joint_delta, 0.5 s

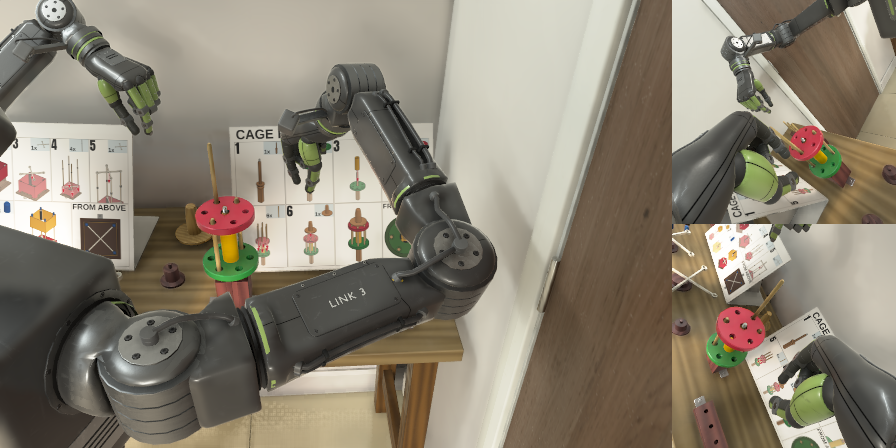R joints 92 46 -72 92 102 -74 -15, 515 -147 304, 0 0 -100, 46 89 0, 8, tips 15 31 124, 15 63 126, 6 44 74, -10 40 66, -21 39 59. L joints 80 38 -46 73 119 -96 -54, 499 155 349, -4 -29 -96, 14 95 -29, 8, tips 15 -31 124, 16 -65 126, 6 -43 74, -10 -40 66, -22 -39 59. Torso joints 368. Base. Camera -232 -503 836, 74 30 -60, 38 -93 1

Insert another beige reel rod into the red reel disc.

R392604471535470599435499t500500500i499501500m500500499r500501500l500500500 L497501500501499501499501t500501500i500501500m500500500r500500500l500500500 T502 B500500500
